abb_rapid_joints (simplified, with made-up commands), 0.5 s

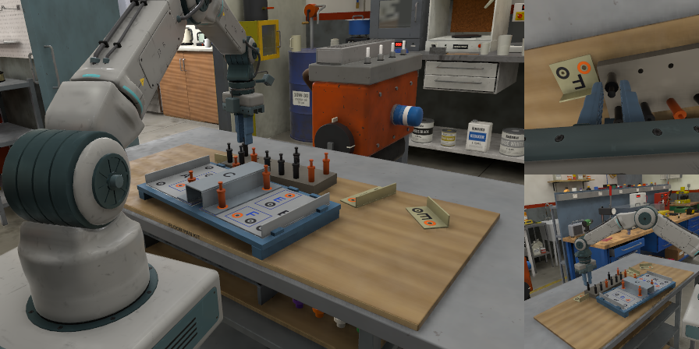R joints -9 51 3 66 -2 64 31, 694 122 945, -1 1 -100, -33 -94 0, 20. Torso joints 529. Camera -271 -437 1254, 83 44 -35, 45 -89 -5
MoveAbsJ [-9.1,50.5,3.1,66.1,-2.2,64.0,31.2], v10, fine, tool0;
g_MoveTo 19.6;
Set_torso [528.5];

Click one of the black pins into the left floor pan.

MoveAbsJ [-9.1,50.3,3.1,66.0,-2.2,64.3,31.2], v10, fine, tool0;
g_MoveTo 0.0;
